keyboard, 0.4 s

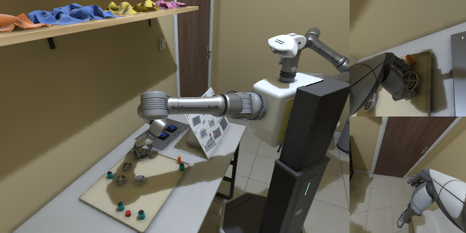R 782 457 1489, 0 100 0, -46 0 89, 104, tips 9 -10 133, 25 112 135, 7 113 135, -11 113 131. L -218 797 966, 0 100 0, 99 0 12, 52, tips 13 -16 134, 26 -85 135, 7 -85 135, -11 -44 67. Base. Camera 819, -2 49 87, 100 5 0

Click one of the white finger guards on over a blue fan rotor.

L> d6 r40 w21 e3 x15 thumb 0 -1 0 ring 0 -1 -3
